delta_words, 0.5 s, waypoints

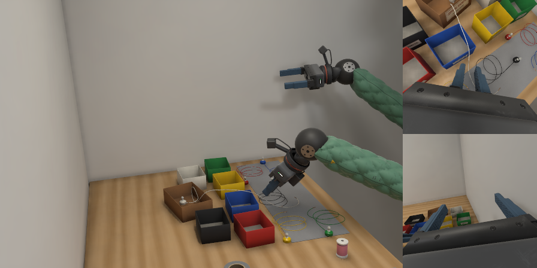R 269 355 1596, -100 7 4, 3 -15 99, 110. L 165 607 1260, -50 79 37, 60 0 80, 22. Camera 678, -2 32 95, 100 6 0

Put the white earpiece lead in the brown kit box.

R right 0 tipaway 0 L left 2 down 40 away 4 tipaway 0
